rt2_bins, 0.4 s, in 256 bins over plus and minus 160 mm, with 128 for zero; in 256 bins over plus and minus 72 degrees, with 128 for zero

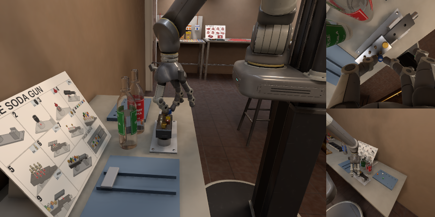R 401 124 138, -3 -4 -100, -62 -79 5, 12, tips 0 -19 176, 30 95 176, 0 16 178, -30 94 176. Base. Camera 298 879 451, 15 -91 -39, -98 -17 2

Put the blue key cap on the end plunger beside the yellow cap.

0 131 123 122 130 127 128 255 128 128 128 128 128 128 128 128 128 128 128 128 128 128 128
